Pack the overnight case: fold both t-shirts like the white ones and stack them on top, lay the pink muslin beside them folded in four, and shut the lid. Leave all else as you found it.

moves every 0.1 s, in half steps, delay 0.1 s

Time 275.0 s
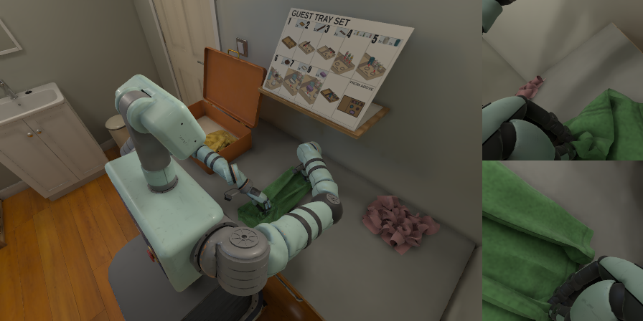C546 R564702409533587463484544588000t514539601i519545605m507546604e551639334 L510700371520596478410526534000t514461602i518454605m507455604e426660437

hold
L499496499
hold
Rt502521488i497482491m497490495 Lt503478488i498519491m498509495
Rt500504498i498495497m497497498 Lt500495498i499507497m497502498
R499494499t499491503i499503500m498503501 Lt499508502i499498500m498496500
Rt500489503i499504500m499504501 Lt499510503i500497501m498495501
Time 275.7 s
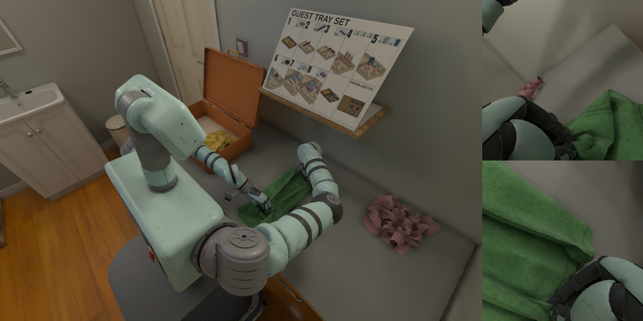C546 R564702409533587463484544588000t513539601i518547605m504546604e551639334 L510700371520596478410526534000t513462602i518453605m504455604e426660437

R499494499t500485503i499506500m500507501 L499496499t499514502i499494500m499492501
R496494499t500492502i500504501m500504501 L497494500t500509501i500496500m499496500
R496492499t500494500i500505500m500505500 L497494500t500507500i500494500m500495500
R496492502t500498500i500502500m500502500 L496494502t500501500i500498500m500498500
R490492508t500497500i500504500m500504500 L491490510501500501500t500503500i500496500m500496500
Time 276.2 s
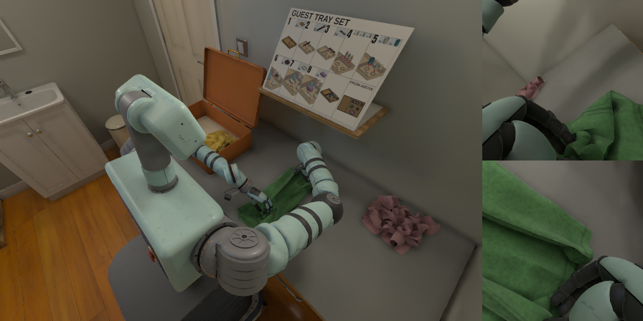C546 R563701409533587463484544588016t513524605i518553605m504553605e551638334 L510700371520596478410526534017t513476604i518446605m503447605e425660437

R484490515t500498500i500502500m500502500 L484488518503500503500t500502500
R477490522506500503500t500495500i500505500m500505500 L478486521506502505500t500505500i500495500m500495500
R474488522510500507500t500498500i500502500m500502500 L476484524509502508500t500502500i500498500m500498500
R482482508513502509500t500496500i500504500m500504500 L476478524510500509500t500504500i500496500m500496500
R491472489518506513500 L476468524512498511500
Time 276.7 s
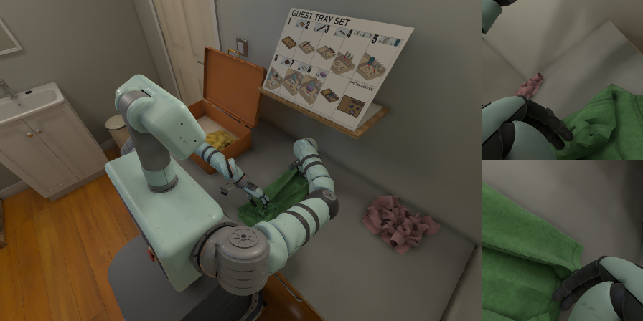C546 R558699415530589467482539590025t513521605i518558605m503558605e550638335 L505696377515597483409520536025t512479604i518442605m503442605e423652443

R494458471522508515500 L478456521510496509500
R492446455523510516500 L480446519508496510500
R489450444522512517500 L480446519509498511500
R489458441521514516500i500501500m500501500 L480450519509498508500
R489470444515516511500 L480460519506498505500
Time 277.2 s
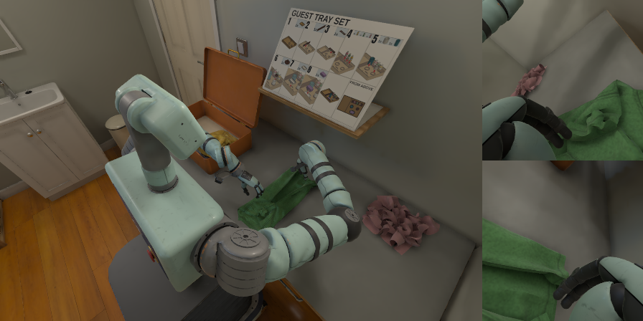C546 R556688405515598484487518598030t513518605i518560605m503561605e561639314 L499684384507599492407509534030t512482604i518439605m503439605e423639449

R488482445510518507500t500499500i500501500 L478470521504498504500
R488488445507520504500 L480474522504498504500
R489490444506520505500t500499500i500501500m500501500 L480474522503498503500
R489490441506520505500 L480476519503498503500
R489490438506520505500t500499500i500501500 L480480519503498503500
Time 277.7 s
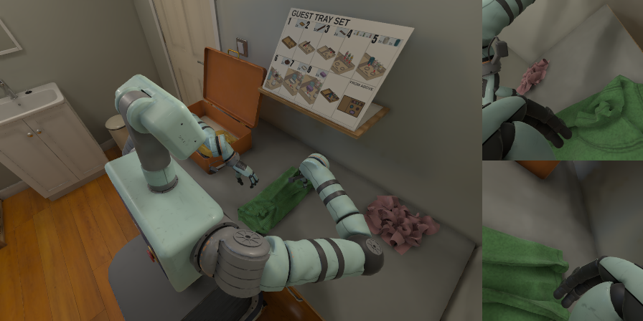C546 R553684392508599491503508600032t512517605i518561605m503562605e565639300 L494677389504600496406505533030t512482604i518439605m503439605e418631452

R489492435506520505500 L481482518503498503500
R487494434507520504500t500499500i500501500m500501500 L481484518504498504500
R488494433507520504500 L481486518
R488496433506520505500t500499500 L481488518503500503500
R489496447504516504500 L485492513503498503500
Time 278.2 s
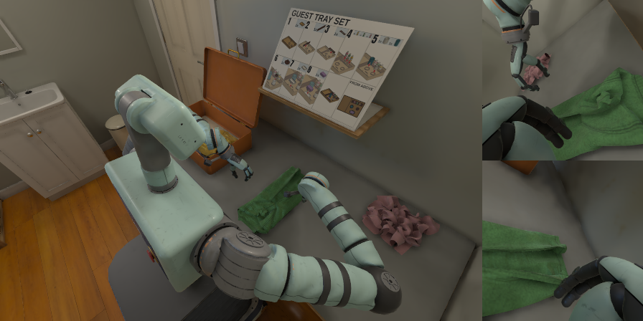C546 R550683374503600498522502598034t512517605i518563605m503563606e565638281 L488673395501600499405502532030t512482604i518439605m503439605e412623453

R493498464503510503500 L490496508
R498498482500506500500 L496498504
R500498494
hold
hold
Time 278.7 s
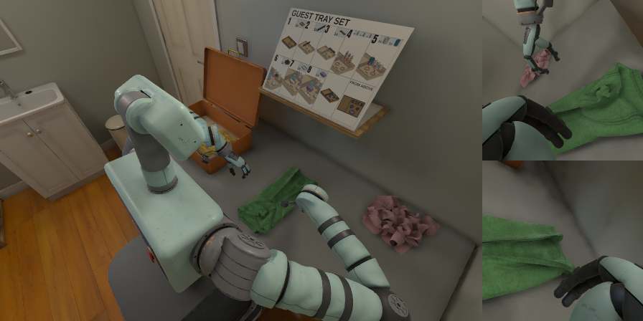C546 R548682366501600500531500595034t512516605i518563605m503563606e564638273 L486672397500600500405500531030t512482604i518439605m503439605e409621453

hold
hold
R497492497 L499492499
R499478499e496482499 L499478499e498478496
R499460499e491464498 L499462499e495462493
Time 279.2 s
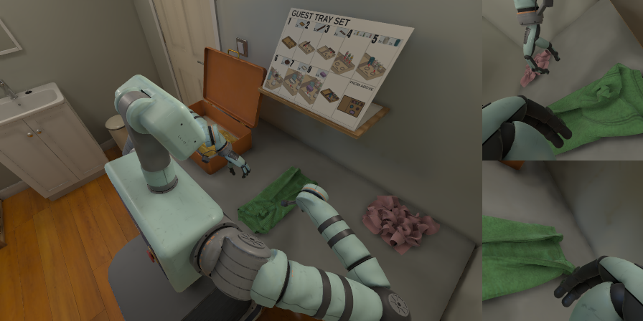C546 R548681366501600500531500595035t512516605i518563605m503563606e564636273 L487670397500600500405500531030t512482604i518439605m503439605e409619453

R497446497e491452498 L497450497e494452492
R497444497e494452497 L494446497e494452492
R499452499e493456499 L497450500e495456493
R500460500e493460499 L500460500e497462492
R500464500e493462499 L500464500e498464493
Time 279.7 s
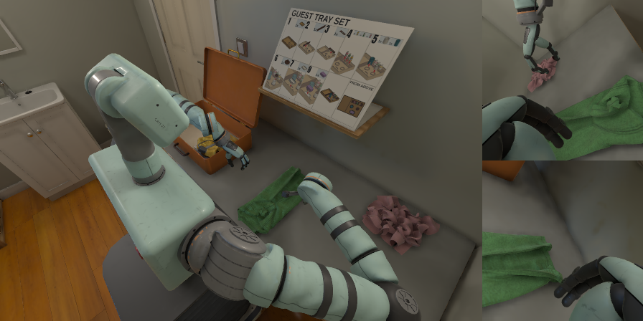C546 R548667366501600500531500595035t512516605i518563605m503563606e562623272 L486657397500600500405500531030t512482604i518439605m503439605e407606451

R500470500e493466499 L500470500e498468493
Re493482499 L499484499e500484494
hold
hold
hold
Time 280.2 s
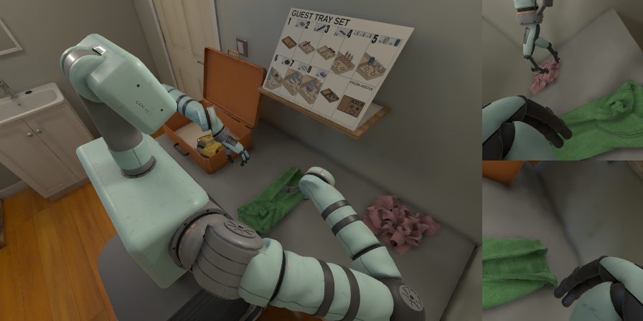C546 R548664366501600500530500595035t512516605i518563605m503563606e560618272 L486654397500600500405500531030t512482604i518439605m503439605e406602450

hold
R508504510501502501500 L496498504500498500500
R518512519501506501500 L496502510500496500500
R528522528500508500500 L495504517500494500500
R536530535500510500500 L494506522500494500500
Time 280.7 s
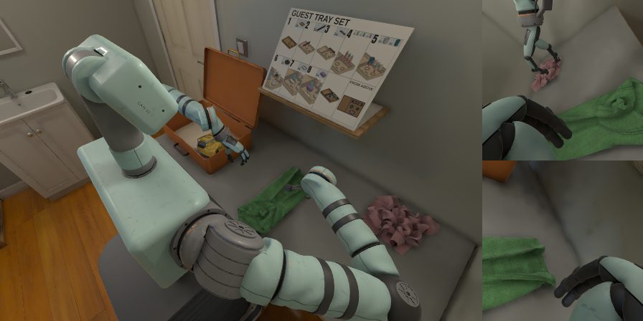C546 R552667370500600500534500594035t512516605i518563605m503563606e560621275 L486655400500600500404500528030t512482604i518439605m503439605e404602450

R536532541500512500500 L493508523500492500500
R536534541501512499500 L494510522500492500500
R533536538501512499500 L492510520500492500500
R531536537501512499500 L491510519500492500500
R531536537501512499500 L489508515501492499500
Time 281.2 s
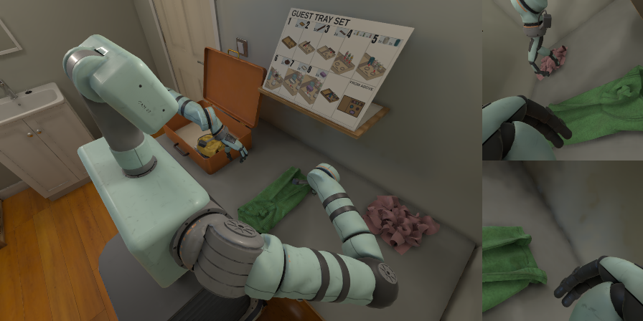C546 R561677380500600500543501590035t512516605i518563605m503563606e559627284 L485658406500600500402500522030t512482604i518439605m503439605e400602449

R530538538501512499500 L489510512501492499500
R530542538501512499500 L488512513500490500500
R532544540501512499500 L485514513501490501500
R530546541500510500500 L485516513501490501500
R526548540500510500500 L486516512500488500500
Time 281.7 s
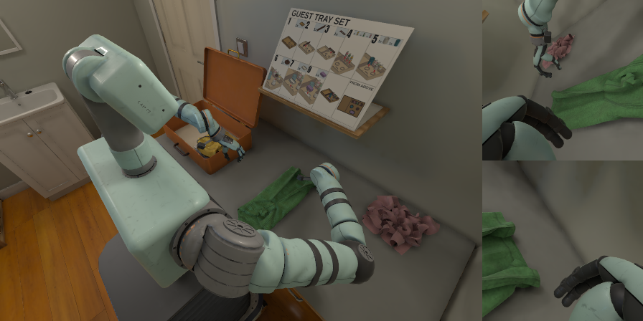C546 R570689391499600500553501585035t512516605i518563605m503563606e555633296 L481662410500600500401500513030t512482604i518439605m503439605e395603448

R516546533501510499500 L489512509500488500500
R503540532503508497500 L493506505500490500500
R483530536
R464520543501502499500 L497498497
R450510552
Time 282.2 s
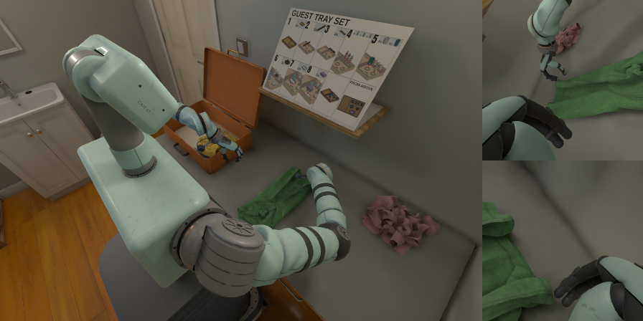C546 R571701402500600500558500581035t512516605i518563605m503563606e548638310 L480665412500600500400500505030t512482604i518439605m503439605e393605447

R446502556
R451498550e469494555
R459494539e477490544
R468474520
R470458500
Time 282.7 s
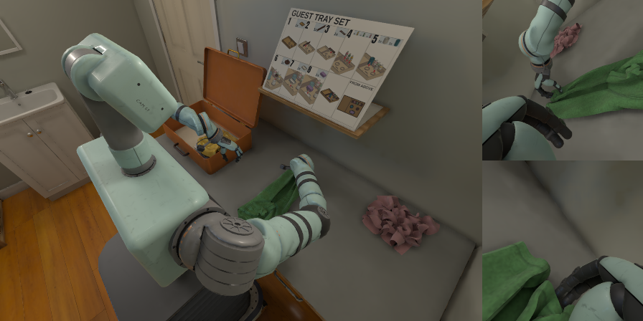C546 R558701415500600500558500581035t512516605i518563605m503563606e540638323 L479665412500600500400500505030t512482604i518439605m503439605e392605447

R469450483
R469454472
R469464463500498500500
R470474456
R471480449499498501500
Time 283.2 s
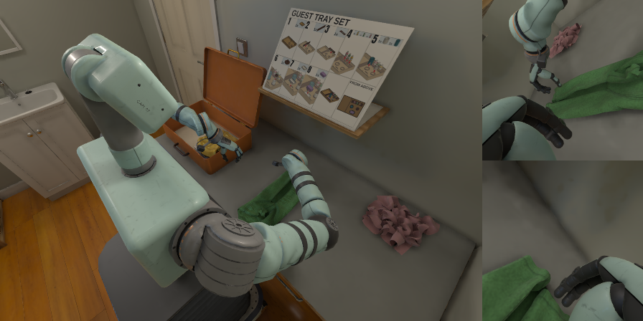C546 R550691409500600501558499582035t512516605i518563605m503563606e543639317 L479665412500600500400500505030t512482604i518439605m503439605e392605447

R470486440499498501500
R470488435500496500500
R470488432e514508443
R470490429499498501500
R471492433499498501500
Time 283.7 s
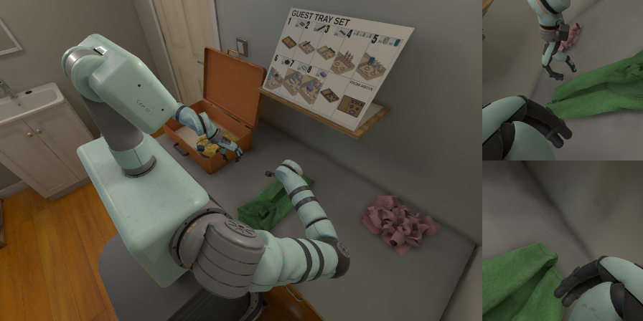C546 R541687391500600501556499583035t512516605i518563605m503563606e547643298 L479665412500600500400500505030t512482604i518439605m503439605e392605447

R481494458
hold
hold
L500498500
hold
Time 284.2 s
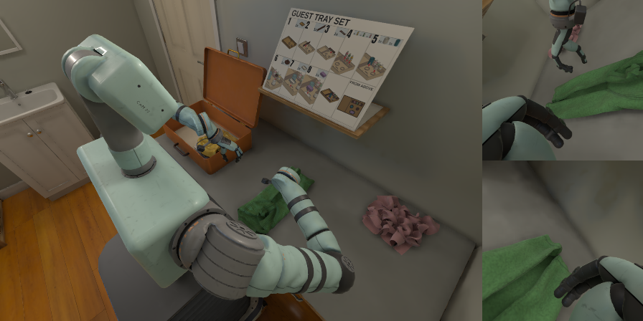C546 R538687386500600500555500583035t512516605i518563605m503563606e547644294 L479665412500600500400500505030t512482604i518439605m503439605e393605447

hold
R484496470500498500500
R472496442 L500498494501500499500
R464496435 L500498494
R460500440499498499500
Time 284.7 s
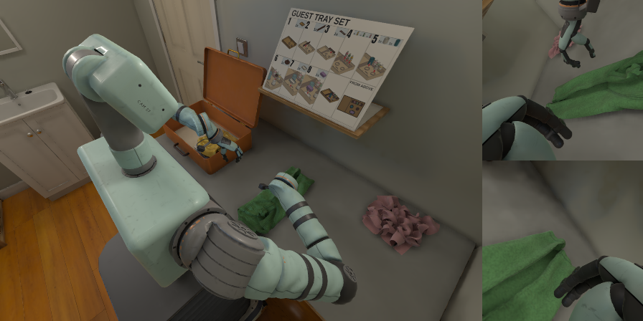C546 R533686376500600501555500584035t512516605i518563605m503563606e546646286 L480665412500600500400500505030t512482604i518439605m503439605e393605447

R456510441e488510457
R455518443e485512457
R461524454
R469530469
R473540494
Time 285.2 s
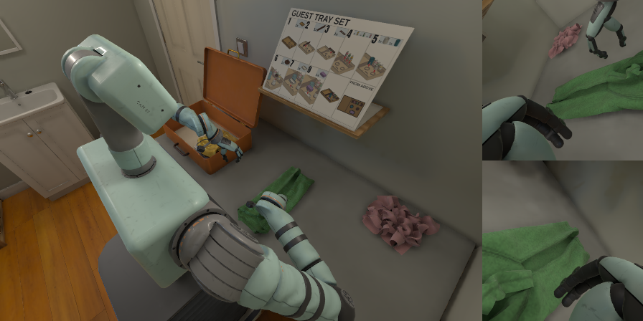C546 R523691364501600500554500584035t512516605i518563605m503563606e543649277 L480665412500600500400500505030t512482604i518439605m503439605e393605447

R471546517
R463532534
R458516543
R454504547e471522555
R451500550e469518561
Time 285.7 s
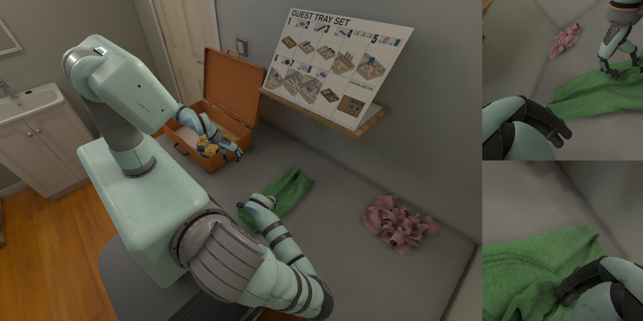C546 R514700371500600499554500584035t512516605i518563605m503563606e535656283 L480665412500600500400500505030t512482604i518439605m503439605e393605447

R449498556501500501500e463518564
R450496555e462516563
R465488538e474508544
R481476518e487504523
R490458499e495502509
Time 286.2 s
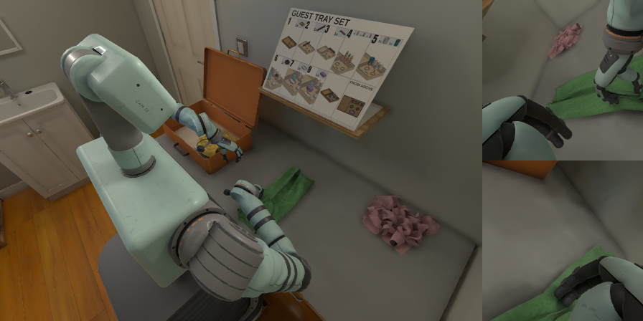C546 R502699385500600500554500584035t512516605i518563605m503563606e526660298 L480665412500600500400500505030t512482604i518439605m503439605e393605447

R495442487
R501450482500496500500
R507466477500494500500t500501500i500499500m500499500
R514474470500494500500
R521478462500496500500i500500501
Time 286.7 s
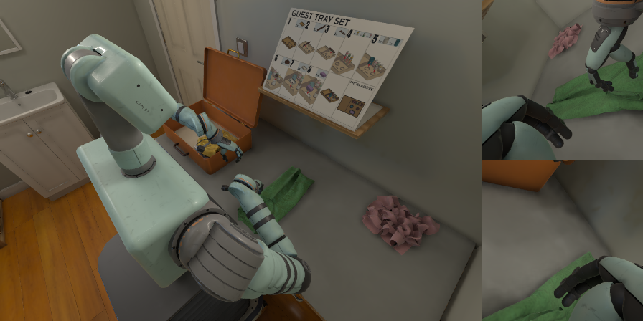C546 R503687380500600500551500586034t512516605i518562605m503562605e527660296 L480665412500600500400500505030t512482604i518439605m503439605e393605447

R529480453500496500500i500499500e532486456
R536482446500494500500t500501500m500499500
R544486440500494500500
R549488434500494500500i500499500
R553490427499494499500e546452414
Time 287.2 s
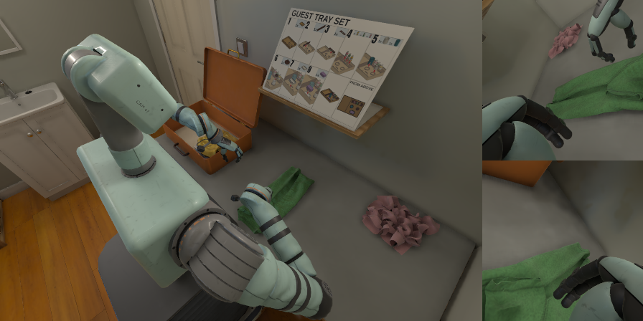C546 R514683365500600500546500589032t512517605i518561605m503561605e537654279 L480665412500600500400500505030t512482604i518439605m503439605e393605447

R555492425499494499500e544442410
R547494437e532446424
R533496455500498500500
R519498476
hold
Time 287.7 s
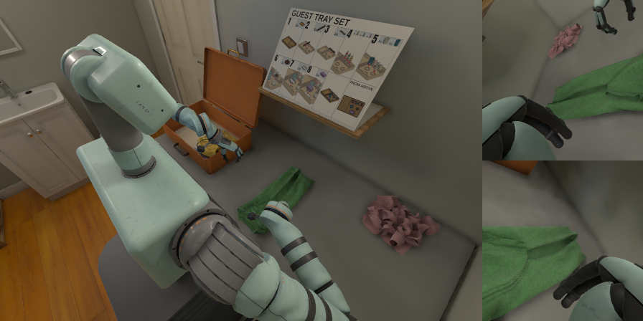C546 R524682351500600500543500590031t512517605i518561605m503561605e544642261 L480665411500600500400500505030t512482604i518439605m503439605e393605447

hold
hold
hold
hold
R497498497500494500500 L502504486
R494498497500488500500i500501500 L503514473500502500500t500501500i500499500m500499500
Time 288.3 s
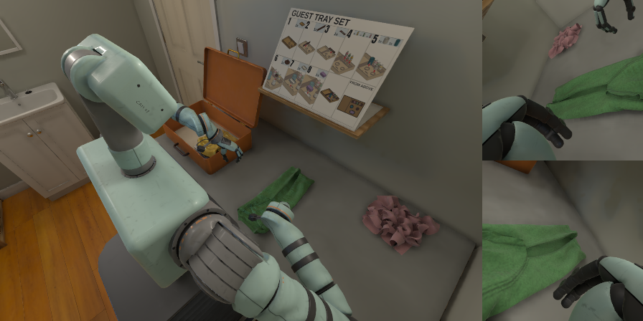C546 R525682351500600500543500590031t512517605i518561605m503561605e544642261 L480665412500600500400500505030t512482604i518439605m503439605e393605447

R493500496500482500500 L507522460500506500500
R490502496500478500500t500499500m500501500 L508528453500506500500t500502500i500499500
R487504496500476500500 L508532450500506500500
R486506498500476500500i500501500 L508534450500508500500i500499500m500499500
R484506499500478500500 L508534450500508500500
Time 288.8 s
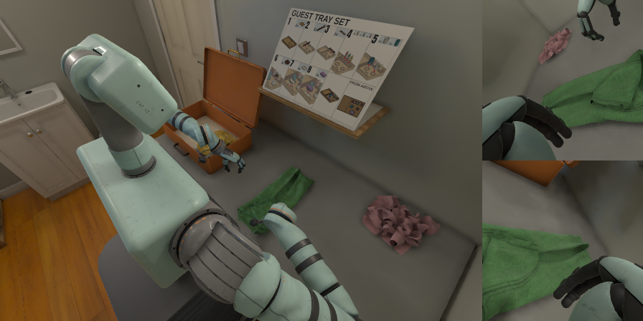C546 R522683351500600500527500596032t512517605i518562605m503562605e546638260 L482672401500600500400500509032t512483604i518438605m503438605e399616446

R483506498500478500500t500499500i500501500m500501500 L506534452500506500500i500499500
R483510498500476500500i500501500 L506534454500506500500
R483512498500476500500 L506536454500508500500
R483514498501480501500 L506538454
R480520498501482501500 L505538456499506499500
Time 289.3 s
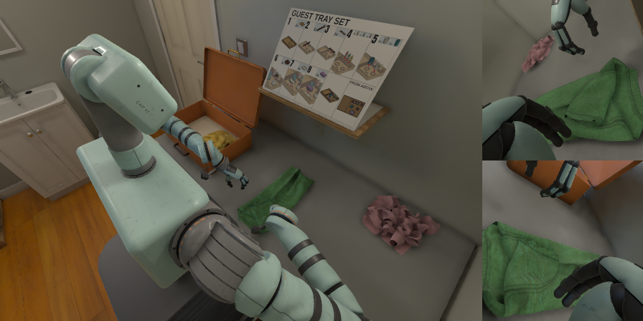C546 R518687350501600500505500600035t512516605i518563605m503563606e548636260 L484683388499600500401499517033t512484604i518437605m503437605e406630441

R477526498499482501500 L505538456499506499500
R476528500500484500500 L504538460501504499500
R480524501500488500500 L503532467501504499500
R486516501500492500500 L502520477
R493508499500494500500 L499508489
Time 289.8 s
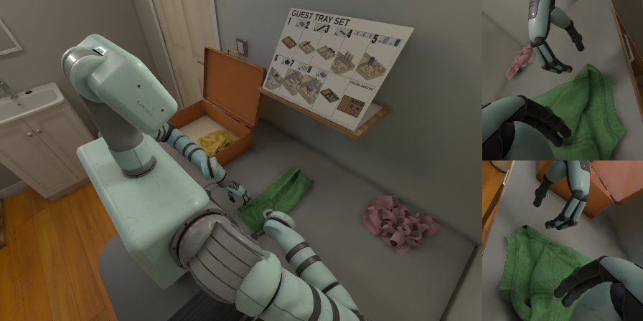C546 R513694351500600500490500599035t512516605i518563605m503563606e547638262 L486694378500600501402500521034t512484604i518437605m503437605e410641434

hold
L499498499
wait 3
L497498500
hold
L497498500
hold
hold
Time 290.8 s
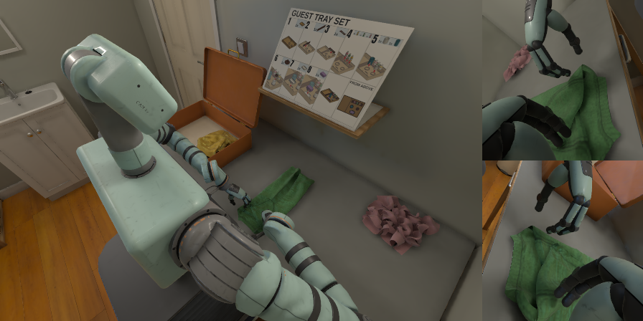C546 R512695351500600500487500599035t512516605i518563605m503563606e547638262 L486695376500600500402500521034t512484604i518437605m503437605e410643433

R497504500503500500500 L499504501499502499500
R494512500504500501500 L499510501498502496500
R494518500507502501500 L499518501498500493500
R496522502508502500500 L499522501498500493500
R494524500508500500500 L499524501498500493500
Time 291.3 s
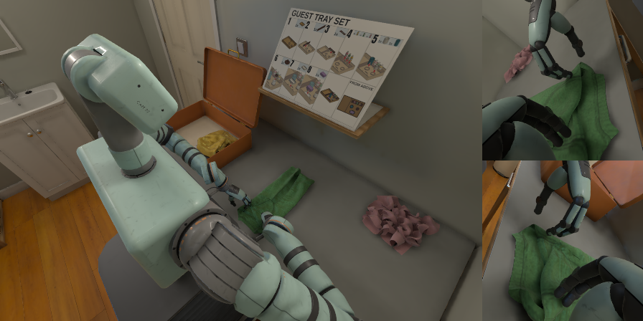C546 R512699351499600504488496599035t512516605i518563605m503563606e545640261 L486699377504600499402504522034t512484604i518437605m503437605e408643432

R494524500508500500500 L499524501498502490500
R494518500507500501500 L499520501
R496512499504500501500 L499512501498500496500
R497504500503500500500
hold
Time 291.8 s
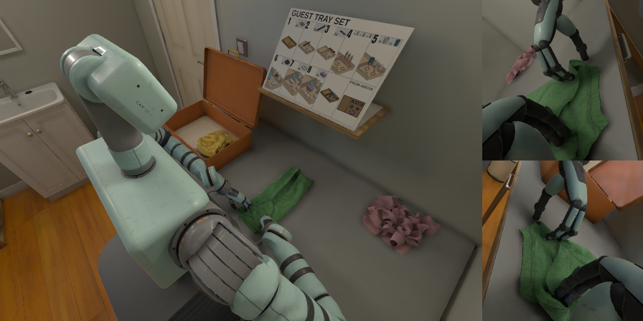C546 R511704351499599510488490599035t512516605i518563605m503563605e541644258 L486704377509600497403510522034t512484604i518437605m503437605e404646430

R499498499 L499498499501500499500
hold
hold
R499500499 L499498499t501501500
R499502499 L499500499
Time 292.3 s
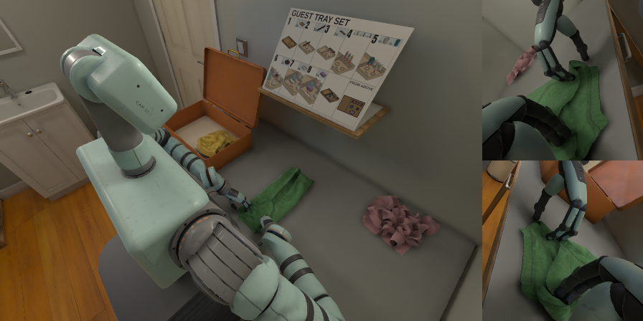C546 R511704351499599510488490599035t512516605i518563605m503563605e541644258 L486704377510599498403510523034t512484604i518437605m503437605e404646430

R497502500
L499500499
Rt501500500
hold
Lm501499500
Rt502500500
hold
L499502499t501502501
Rm500500499
Lt502502501
Rm500501500
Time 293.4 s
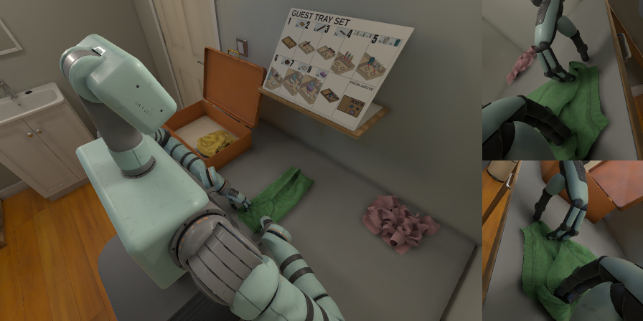C546 R511705351499600510488490599035t512516604i518563605m503563605e541644259 L486704377510600498403510523034t512484605i518437605m504437605e404646430

Rt503500500 Lt502502500
hold
Rt503500501
hold
Rt502502501i500497500m500498501 Lt502498500i500503500m500502500
R499502501t501505499i500496499m500498500 L500504500t501495500m500501500
Rt502516497i500490498m500495499 L501504499t502484497i500510498m500505499
R499502504t503528491i499483495m500491497 L504504498t503472491i499517495m500509497
Rt503529489i499482494m500490497 Lt504469489i499519494m500511497
R499500504t503526487i499481493m500488496 L504500498t503473487i499518493m500512497
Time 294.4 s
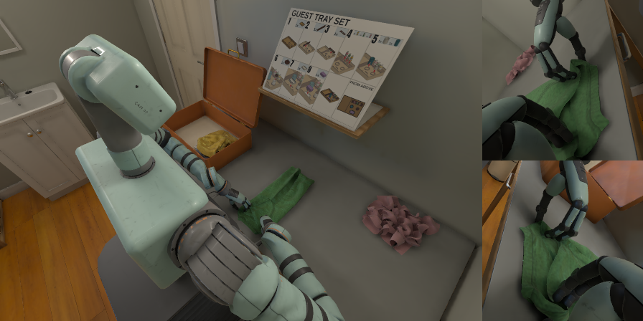C546 R510705352499599510488490599006t514534600i517550602m503557604e541645259 L487705377510600498403510523006t514466600i517450603m504444603e405647429

R497498503t503521489i500483493m500490497 Lt503479489i500517493m500510498
R497498503t503522488i500481492m501491497 L501498499t503478487i500518492m500509497
R497498503t503523487i500480491m501491498 L503500497t504477486i500520491m500508497
R497500503t502524486i498478490m501491497 L504500498t504476486i500522490m500509497
R499500504t502524485m500490496 L504500498
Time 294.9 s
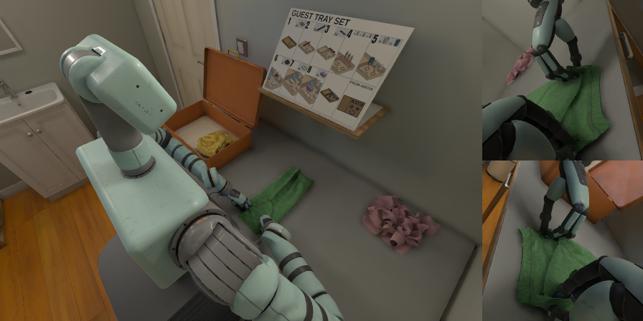C546 R510705353499599510488490599000t515537600i518550604m504550603e541645260 L488705377510599498403510523000t515462600i518450603m504451602e406647429

Rt503526484i498476489m500490496 Lt503475485i498523490m500509497
R500500503m500490496 L503502497t503473484i498523489m501509497
Ri498476488m500490496 Li498523488m501509496
R499502501t503528483m500490496 Lt503471483i498524488m501510496
Ri498476487m501490495 L500502500t503471482m500510495
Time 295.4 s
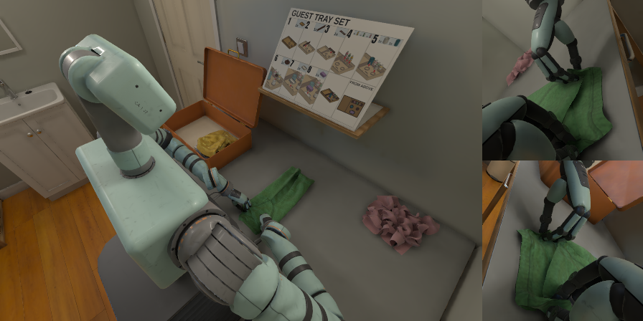C546 R510705354499599510488490599000t515536601i518549605m503548603e541645261 L489705377510599498403511522000t515463601i518451604m504453603e406647429

Rt503529482i498475487m501490495 Li498525487
Lt503470481m500511495
Rm500489495
hold
Rt503530481i498474486 Li498526486
Lm499511494
hold
Rm502489495
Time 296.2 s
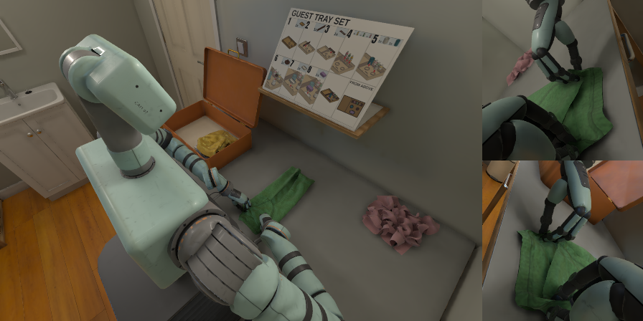C546 R510705354499599511488489599000t515536602i518549605m502547604e541645261 L489705377510599498403511523000t515463602i518452605m502454604e406647429

Lt503469480
hold
Rt503531481m502489494
R500502500i498474486
hold
Rt503531480
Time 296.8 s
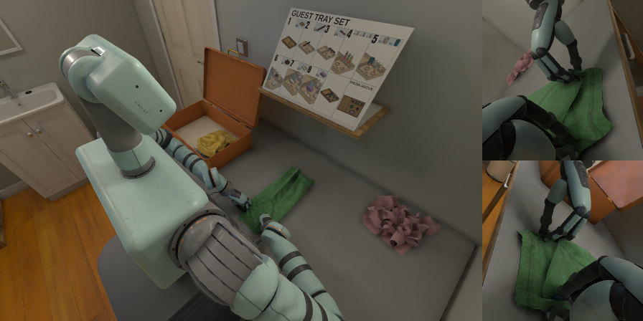C546 R510705354499599510488489599000t515536602i518549605m504547604e541645261 L489705377510599498403511523000t515463602i518452605m502455604e406647429

Ri498473485
hold
Le487516485
Le466536461
Le455548443
Le454550431
L499502499e461546427
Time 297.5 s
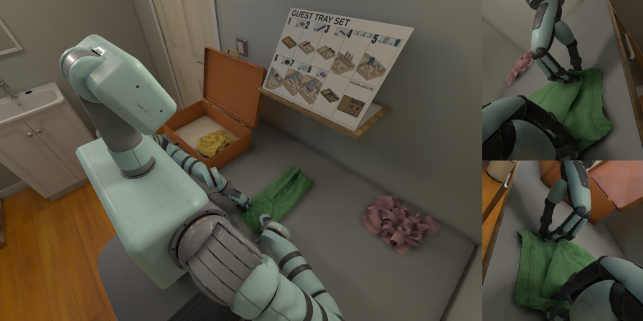C546 R510705354499599510488489599000t515536602i518549605m504547604e541645261 L489705377510599497403510523000t515463602i518452605m502455604e400653422

R494494495497500500500 L494496495500500503500e475530447
R487486488494500500500 L487488488502500507500
R474484479493500499500 L473484476502498507500
R462486468493500499500 L463486466502498507500i498527485
R453490460493500499500 L456490460502500507500
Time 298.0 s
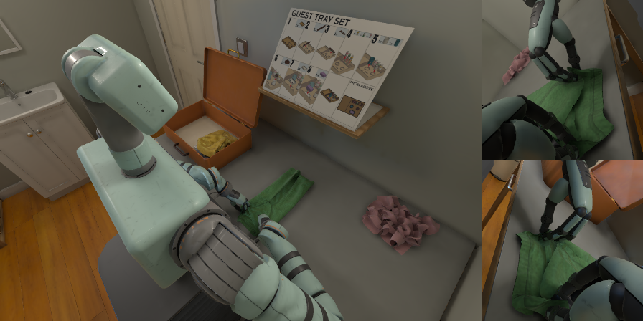C546 R507703351499600507488493599000t515536602i518549605m505547604e540645260 L486703374506600498403507522000t515463602i518451605m502455604e394660410

R453492457493500499500 L453492457502500507500
R465490468492500500500e491504489 L465490468502500507500
R478488483492498500500e503498503 L481486482502502507500
R496472499493498502500 L497472497500502506500
R510454509496498504500 L509456508496502504500
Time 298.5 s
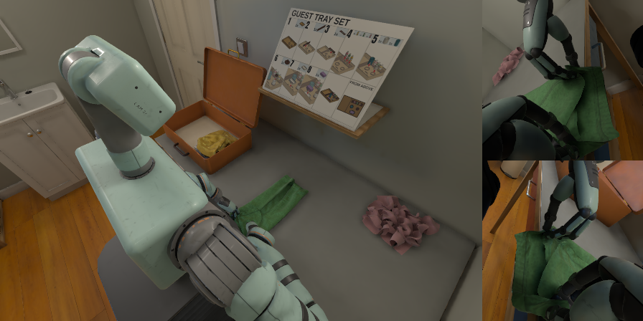C546 R497700342499600500487500599000t515536602i518549605m505547604e537646256 L476700365499600500403499523000t515463602i518451605m502455603e389662405

R516450515496498504500 L516450515495502506500
R519450518496496504500 L521450519496504504500
R524456522496496504500 L525456523496502504500
R528462526496498504500 L527462527496502504500
R533466530496498504500 L530466530496502504500
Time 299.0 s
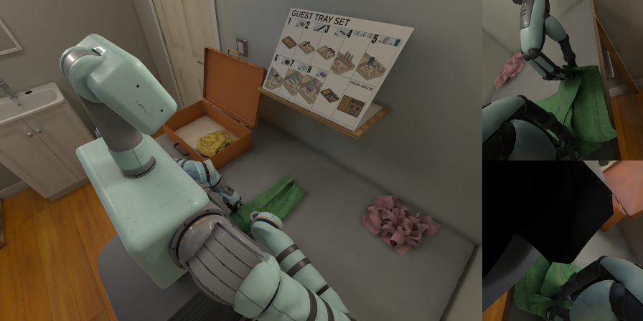C546 R503687347495600496484503599000t515536602i518549605m505546604e547639264 L481688370495600496403496525000t515463602i518451605m502455603e399660412

R534470531496498504500 L531470531496502504500
R534474528496498504500 L534474531496502504500
R535476530496498504500 L535476532496502504500
R535476532496498504500 L534478534496502504500
R535480532496498504500 L534480534496502504500
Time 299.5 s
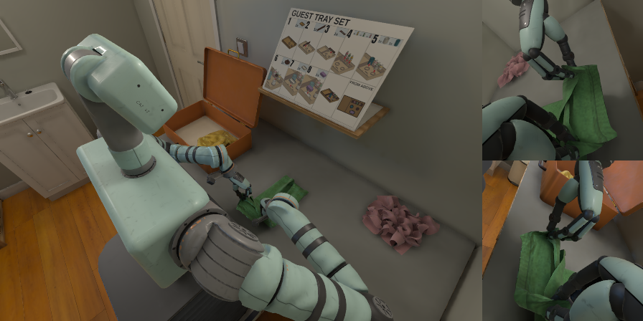C546 R511681355491599492482506598000t515536602i518549605m505546604e554632270 L490681378491599492404493527000t515463602i518451605m502455603e409655420

R535484532496500504500 L534484534494502503500
R537488534496500504500 L536488535496500502500
R537492534496498504500 L536492535497500503500
R537492534499498504500 L536492535496502504500
R537494534499498504500m500489494 L538494535496502504500e534488507
